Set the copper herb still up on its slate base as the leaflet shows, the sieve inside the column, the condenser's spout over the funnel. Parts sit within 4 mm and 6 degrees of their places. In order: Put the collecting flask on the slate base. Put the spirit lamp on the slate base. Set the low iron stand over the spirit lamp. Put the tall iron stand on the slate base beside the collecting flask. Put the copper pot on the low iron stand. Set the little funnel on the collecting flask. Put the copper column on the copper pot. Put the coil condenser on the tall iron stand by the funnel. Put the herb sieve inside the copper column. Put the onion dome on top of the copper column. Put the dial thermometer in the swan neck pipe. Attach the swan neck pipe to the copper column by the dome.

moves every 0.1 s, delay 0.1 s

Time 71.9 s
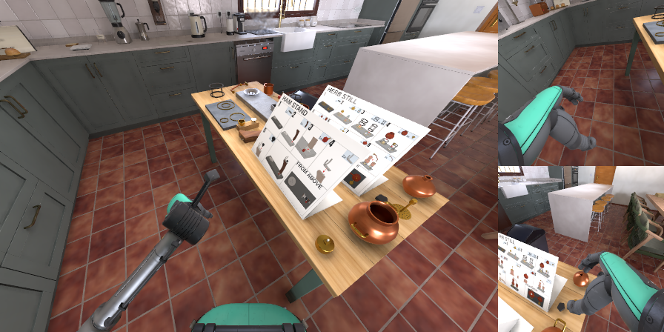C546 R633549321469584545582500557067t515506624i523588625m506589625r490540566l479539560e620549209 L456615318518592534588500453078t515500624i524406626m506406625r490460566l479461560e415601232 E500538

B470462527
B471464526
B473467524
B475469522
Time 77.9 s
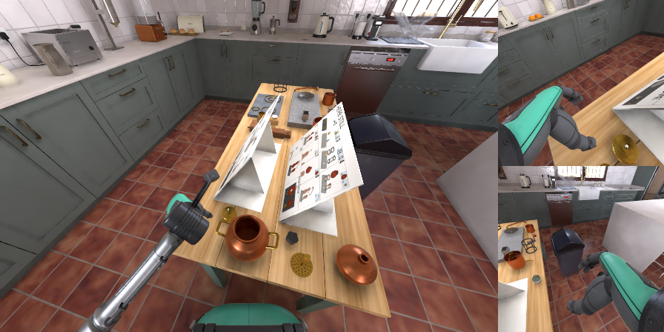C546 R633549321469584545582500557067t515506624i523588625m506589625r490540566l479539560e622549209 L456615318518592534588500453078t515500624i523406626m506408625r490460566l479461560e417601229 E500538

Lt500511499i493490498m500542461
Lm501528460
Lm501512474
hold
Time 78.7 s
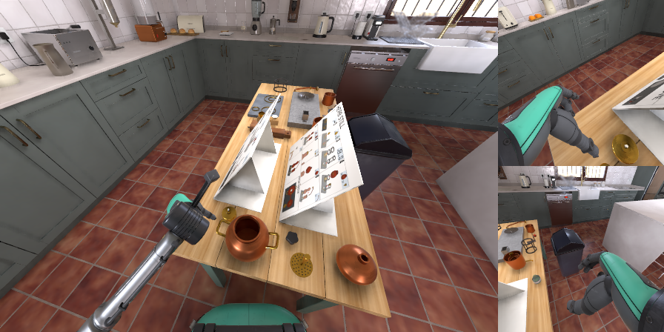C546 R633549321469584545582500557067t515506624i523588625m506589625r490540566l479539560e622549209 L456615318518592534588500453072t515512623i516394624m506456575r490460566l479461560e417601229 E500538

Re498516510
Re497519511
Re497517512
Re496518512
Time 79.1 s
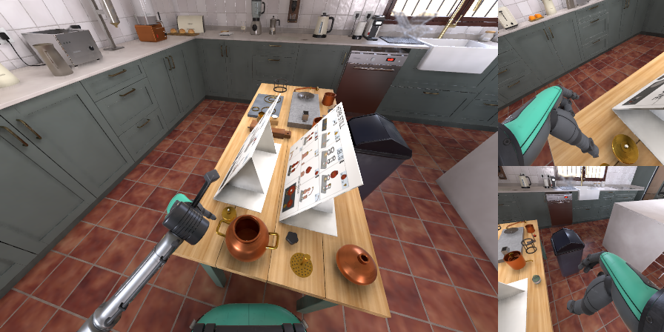C546 R633549321469584545582500557067t515506624i523588625m506589625r490540566l479539560e621555212 L456615318518592534588500453072t515512623i516395624m506456574r490460566l479461560e416601229 E500538

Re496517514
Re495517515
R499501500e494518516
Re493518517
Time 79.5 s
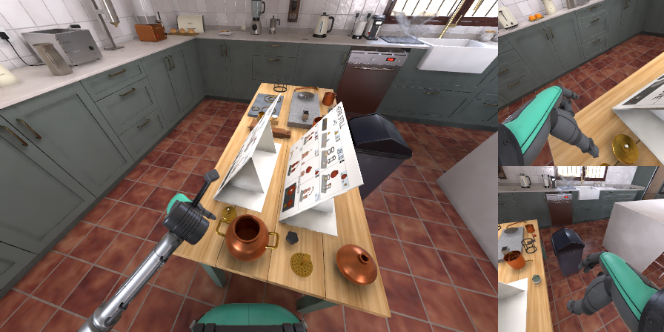C546 R633549320469584545582500557067t515506624i523588625m506589625r490540566l479539560e620563218 L456615318518592534588500453072t515512623i516395624m506456574r490460566l479461560e417601229 E500538

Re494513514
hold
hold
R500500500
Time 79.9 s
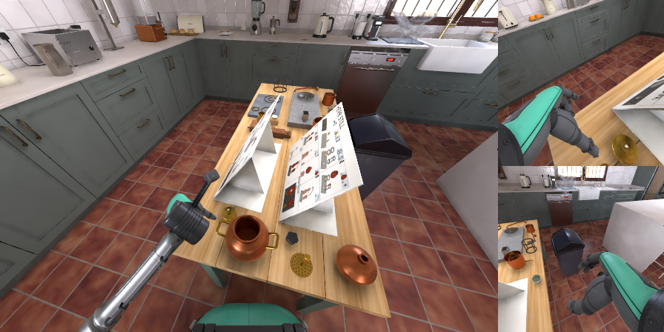C546 R633549321469584545582500557067t515506624i523588625m506589625r490540566l479539560e617568223 L456615318518592534588500453072t515512623i516394624m506456574r490460566l479461560e417601229 E500538

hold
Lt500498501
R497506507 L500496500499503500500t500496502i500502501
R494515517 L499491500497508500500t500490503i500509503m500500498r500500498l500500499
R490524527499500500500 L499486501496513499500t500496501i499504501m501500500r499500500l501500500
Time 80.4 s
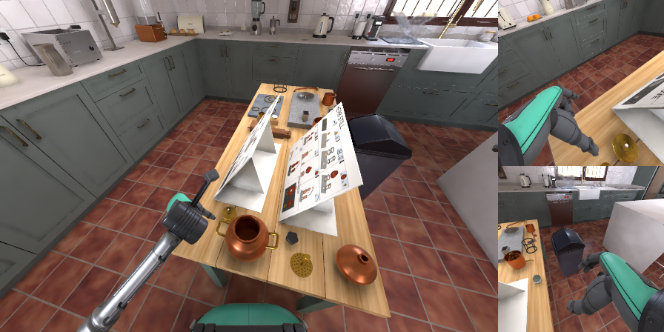C546 R632551323469584544582500557067t515506624i523588625m506589625r490540566l479539560e617568224 L456614318519592533587499451069t515510624i516396624m506456574r490460566l479461560e416601230 E500538

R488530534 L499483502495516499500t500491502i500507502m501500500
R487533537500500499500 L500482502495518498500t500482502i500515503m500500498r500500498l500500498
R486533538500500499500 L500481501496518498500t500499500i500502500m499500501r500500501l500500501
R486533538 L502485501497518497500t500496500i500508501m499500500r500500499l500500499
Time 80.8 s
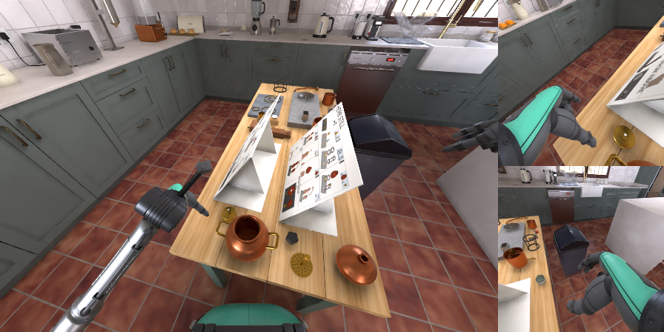C546 R627564337469585543582500558067t515506624i523588625m506589625r490540566l479539560e619566226 L456607318528594520573493432047t515494627i515409628m507456572r490460565l479461559e412599232 E500538

R487533537500500499500e508481516 L505492502497518497500t500512497i500490497m500500502r500500502l500500501
R487533537e507481521 L507503503497518496500t500504498i500496497
R487533537500501500500e500493527 L506512503498517495500t500502498i500496497r500500501
R487533538500501500500e491510533 L505517502499517494500t500498499i500503498
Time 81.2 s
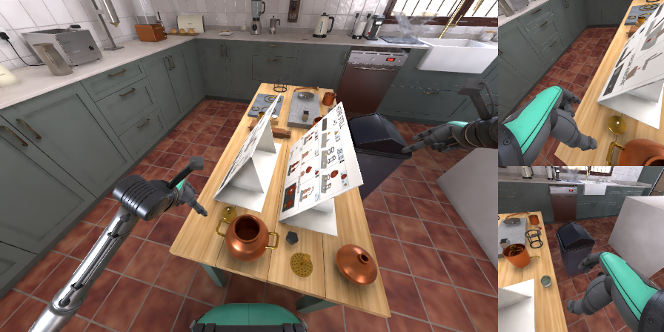C546 R621578353470586542582500558067t515506624i523588625m506589625r490540566l479539560e622558233 L459605318536593508552487415055t515502625i515407627m506456574r490460566l478461559e408597234 E500538

R486533538500500499500 L504518501500517493500t500495500i500501499
R485533538 L503519501501517493500i500503500
R485533538500500499500 L502519501502516492500t500486501i500513501m500500498r500500498l501500499
R485533538 L502519501504515490500t500497500i500502500m500501500r500500499l501500500
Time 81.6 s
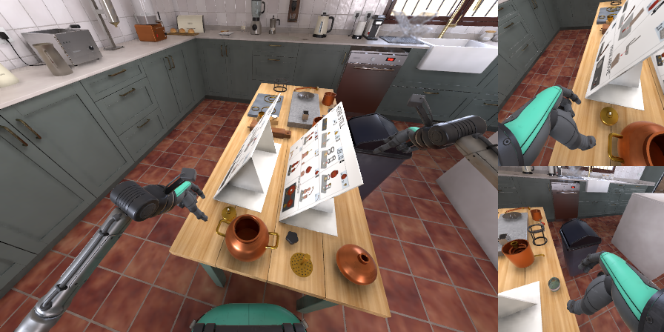C546 R616592369470586541582501558067t515506624i523588625m506589625r490540566l479539560e615565248 L461612319546589497527483405049t515497624i515411625m506456574r490460566l478461559e403594228 E500538

R485533538 L503519501505514489500t500492500i500508500m500500499l500500499
R486531536500500499500 L502520500507512489500t500504499i500495499m500500501r500500501l500500501
R487529533 L502520500510510489500
R489524528500501499500 L502519499511507489500
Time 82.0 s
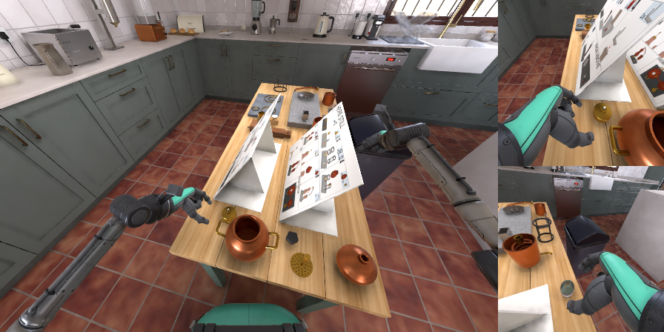C546 R610606384471587540581501558067t515506624i523588625m506589625r490540566l479539560e604572263 L463620319558581494505489401040t515491624i515416625m506457574r490460566l479461559e399592222 E500538

R491518521 L502518499512504489500t500502500
R494510513500500500500 L502515499511501491500
R497504505 L501512498509500494500
L501507498506499497500
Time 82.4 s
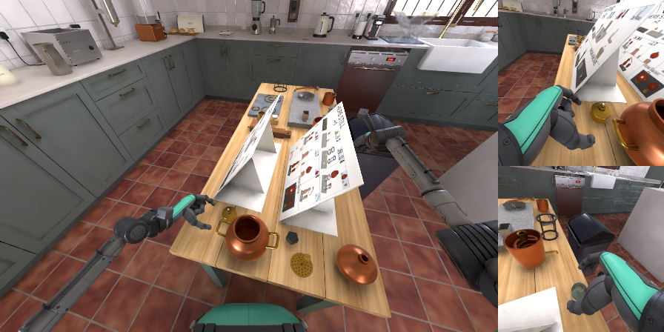C546 R607613392471587540582501558067t515506624i523588625m506589625r490540566l479539560e595572272 L464626319568573503499505400045t515495624i515412625m506457574r490460566l479461560e399590215 E500538

R500500500
hold
L500500500
hold
hold
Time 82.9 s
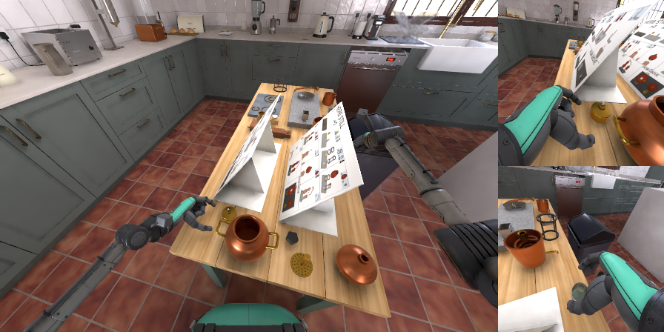C546 R607613392471587540582501558067t515506624i523588625m506589625r490540566l479539560e595572273 L464628319569572507500509400045t515495624i515412625m506457574r490460566l479461560e399590213 E500538

L500500500
R501499500
hold
R501500500
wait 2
R503510497
R505522496500501499500
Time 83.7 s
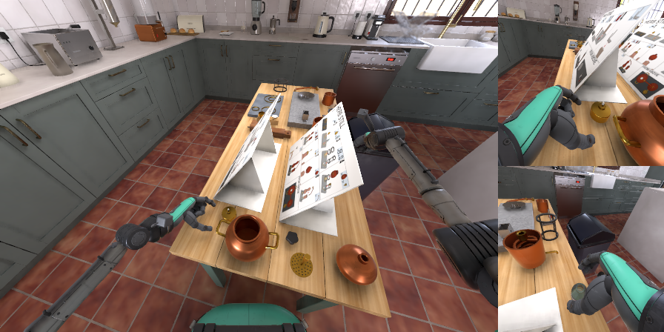C546 R608613392471587540582501558067t515506624i523588625m506589625r490540566l479539560e595572273 L464628319569572507500509400045t515495624i515412625m506457574r490460566l479461560e399590213 E500538

R505528497
R503527498
R501523499
R500517499500501499500
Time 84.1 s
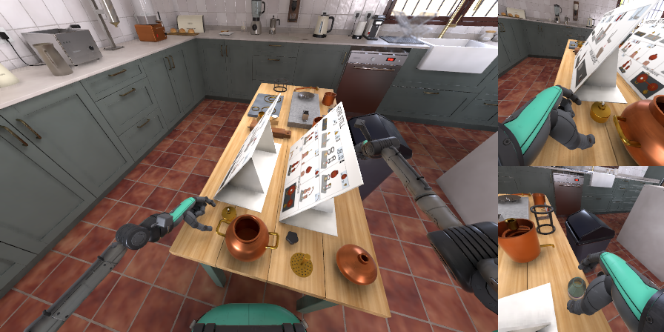C546 R610623391472587540582500557067t515506624i523588625m506589625r490540566l479539560e593575272 L464628319569572507500509400045t515495624i515412625m506457574r490460566l479461560e399590213 E500538

R500509500
hold
hold
hold
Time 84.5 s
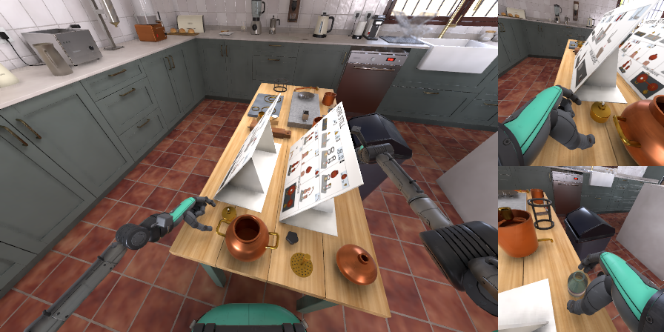C546 R610628391473588540583499556067t515506624i523588625m506589625r490540566l479539560e591575273 L464628319569572507500509400045t515495624i515412625m506457574r490460566l479461560e399590213 E500538

R500501500
Rt500503500i500497500m500497500
R499501501t500505500i500495500m500495500
hold
Rt500505500i500495500m500495500
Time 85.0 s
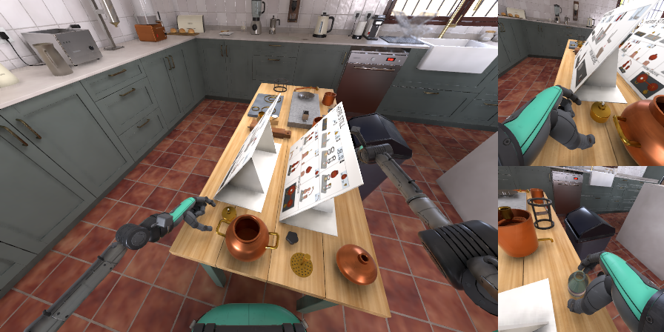C546 R609629391473588540583499556061t515509624i523584625m506585625r490540566l479539560e590575274 L464628319569572507500509400045t515495624i515412625m506457574r490460566l479461560e399590213 E500538

Rt500504500i500495500m500495500
Rt500504500i500495500m500495500
Rt500504500i500495500m501495500
Rt500504500i500495500m501495500
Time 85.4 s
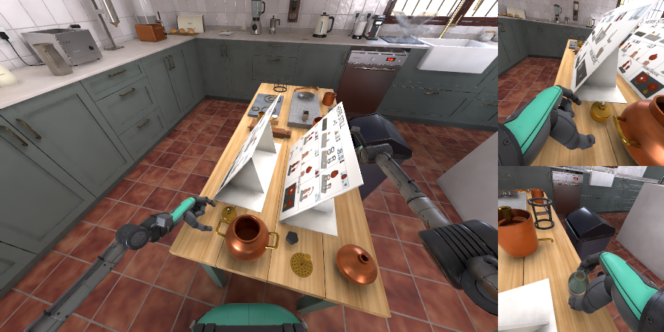C546 R609629391473588540583499556050t515513624i523578625m506579625r490540566l479539560e590575274 L464628319569572507500509400045t515495624i515412625m506457574r490460566l479461560e399590213 E500538

Rt500504500i500495500m500495500
Rt500504500i500495500m500495500
Rt500504500i500495500m500495500
Rt500504500i500495500m500495500
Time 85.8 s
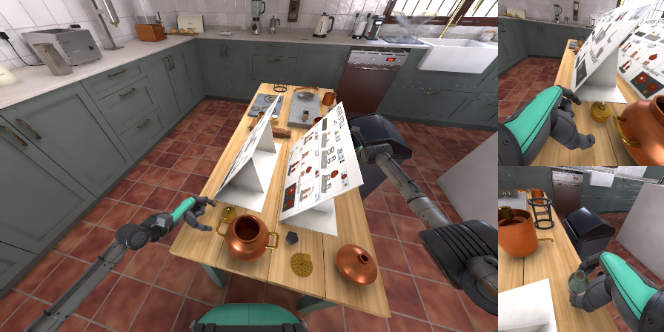C546 R609629391473588540583499556040t515518624i523572625m506573625r490540566l479539560e590575274 L464628319569572507500509400045t515495624i515412625m506457574r490460566l479461560e399590213 E500538

Rt500501500i501500500m500495500
Rt500503500i500498500m500499500
Rt500510499i500495499m500497499r500500498l500500498
Rt501517496i499492498m500494497r500500497
Rt501518496i499492498m499492497l501500497
Rt501519496i499490498m499490497r500500497
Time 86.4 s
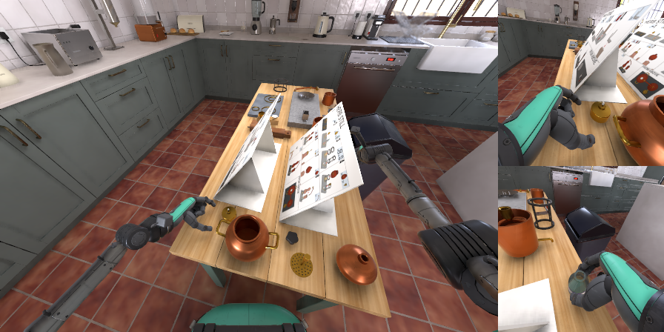C546 R609629391473588540583499556035t515520624i524570625m507570625r490540564l479539558e590575274 L464628319569572507500509400045t515495624i515412625m506457574r490460566l479461560e399590213 E500538

Rr500500497l501501497
hold
Rr500500497l500500498
R500499500m500491497l500500498
R500494500r500501497l500500498
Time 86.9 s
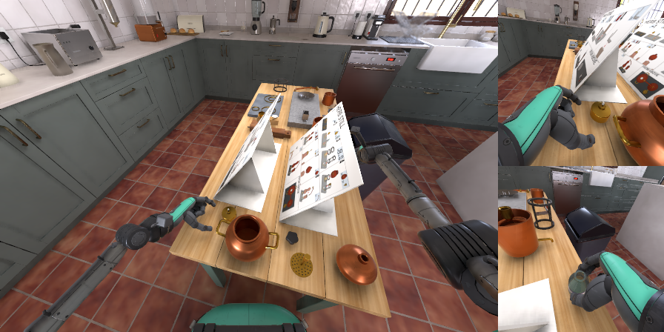C546 R609629391473588540583499556034t515520624i524569625m506570625r490540560l479540555e590575274 L464628319569572507500509400045t515495624i515412625m506457574r490460566l479461560e399590213 E500538

R500489499
R500491499r500501498l500501498
hold
hold
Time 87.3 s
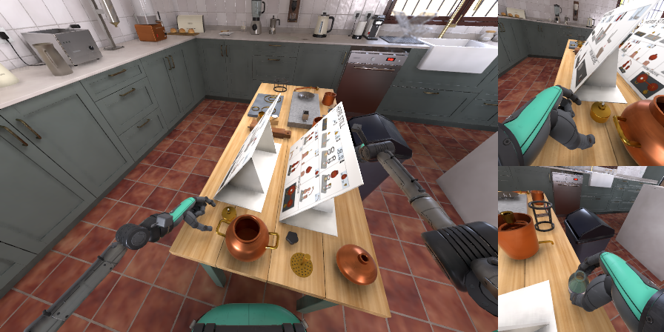C546 R609626391473588540583499556034t515520624i524569625m506570625r490541558l479540552e591575273 L464628319569572507500509400045t515495624i515412625m506457574r490460566l479461560e399590213 E500538

Rr500501499l500501499
hold
hold
Rr499502499 L510502503
L521504506500500499500
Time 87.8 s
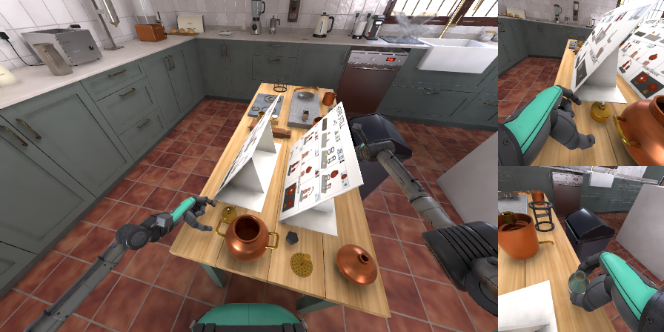C546 R609626391473588540583499556034t515520624i524569625m506570625r490542556l478542551e591575273 L464628319569572507500509400045t515495624i515412625m506457574r490460566l479461560e399590213 E500538

L526504508
L526504507
L521503505
L515503504
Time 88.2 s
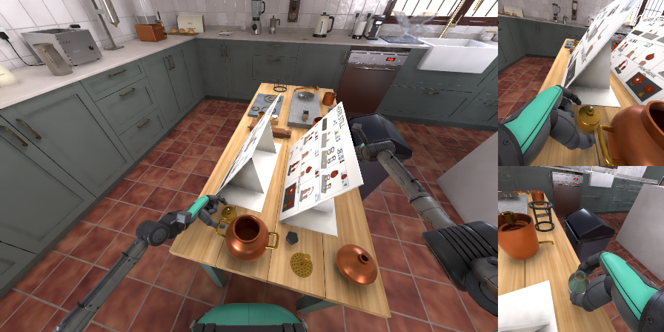C546 R609626391473588540583499556034t515520624i524569625m506570625r490543556l478542551e591575273 L475630322570571506500509400045t515495624i515412625m506457574r490460566l479461560e407596217 E500538

L508501502
L503500500500501500500
hold
L499500500500500500500
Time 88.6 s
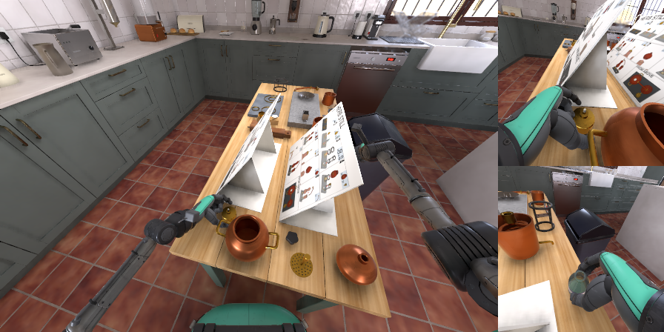C546 R609626391473588540583499556034t515520624i524569625m506570625r490543556l478542551e591575273 L478631323570571506499509400045t515495624i515412625m506457574r490460566l479461560e410598218 E500538

Lt500497500i500504500
Lt500494500i500506500
Li500506500
Lt500495500i500506500
Lt500496500i500505500
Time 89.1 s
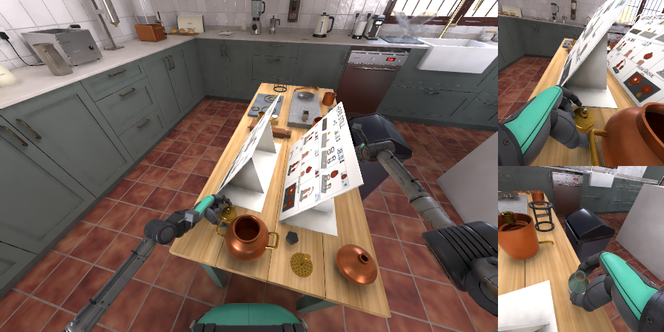C546 R609626391473588540583499556034t515520624i524569625m506570625r490543556l478542551e591575273 L478631323570571506500509400038t515490624i515418625m506457574r490460566l479461560e410598218 E500538

Li500505500
Lt500496500i500505500
Lt500496500i499500500
Li500503500
Lt501489499i501511499m500500497r500500498l500500498
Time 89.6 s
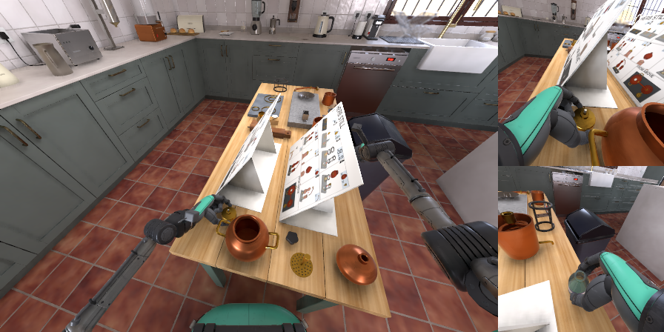C546 R609626391473588540583499556034t515520624i524569625m506570625r490543556l478542551e591575273 L478631323570571506500509400032t515486624i515422625m506457574r490460566l479461560e410598218 E500538

Lt501482498i502520497r500500497l501500497
Lt501481497i502520496m500500497
Lt501479496i502521495m500500497r500500497l501499497
Lm500500497r500500497
Lt501479496m500500497l500500498
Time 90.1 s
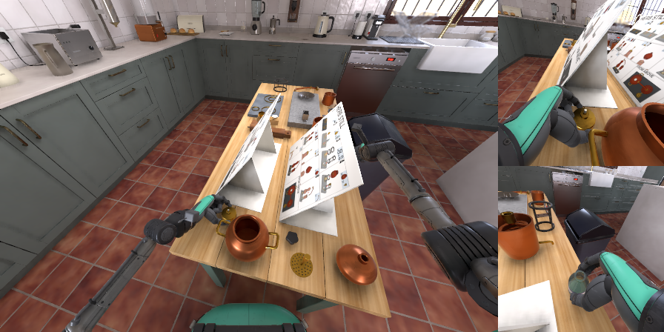C546 R609626391473588540583499556034t515520624i524569625m506570625r490543556l478542551e591575273 L478631323570571506500509400029t515485624i515424625m506456570r490460562l479460556e410598218 E500538

Lm500500497r500500497l500500498
hold
R500496500 L499498499m500500497r500499497l500499498
R500482500 L493490498
R501466500e512491496 L486480497m500500497r500499498l500499498
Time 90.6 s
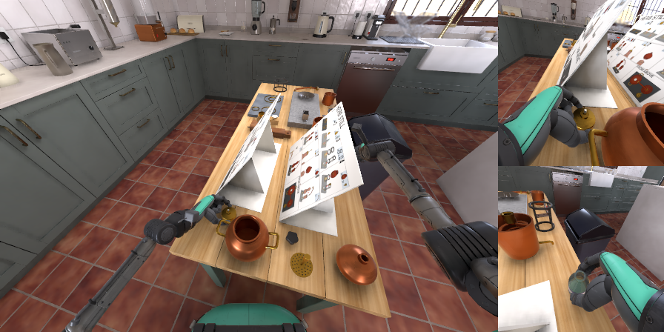C546 R609625391473588540583499556034t515520624i524569625m506570625r490543556l478542551e592575273 L478631323570571506500509400029t515485624i514424625m506456566r490460559l479460553e410598218 E500538

R501453500 L481474495
R500447499 L481474495
R499445500500499501500 L484479496m500499499r500499499l500499499
R500444500 L488484497
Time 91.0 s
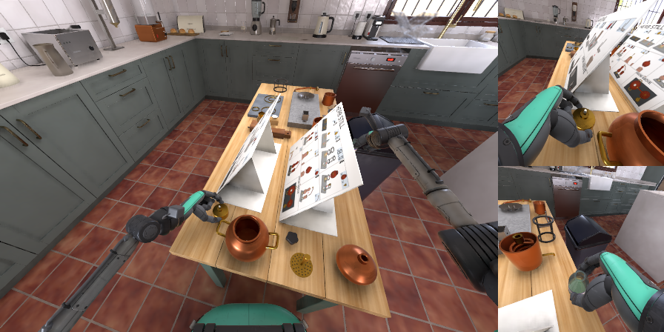C546 R609608391473587540583499556034t515520624i524569625m506570625r490543556l478542551e597571272 L471621322570571506500509400029t514485624i514424625m506456563r490459557l478459552e403594216 E500538

R500444500 L494491498
R500444499 L498496499r499499499
R496445496500500500500e507482506 L500499500
R493446492
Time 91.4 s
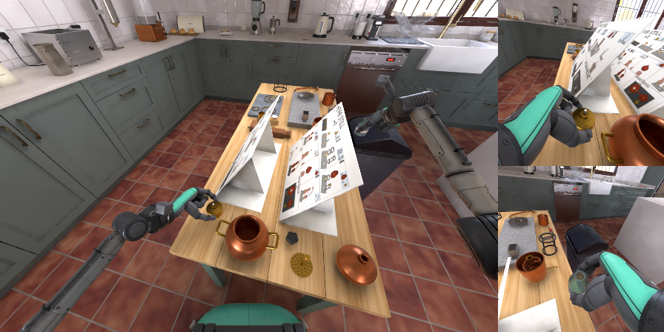C546 R609584391472587540582500557034t515520624i524569625m506570625r490543556l478542551e599565274 L468617321570571506500509400030t514485624i514424625m506455563r490458556l478458551e400592215 E500538

R488448487
R483451482
R477457475
R472464470
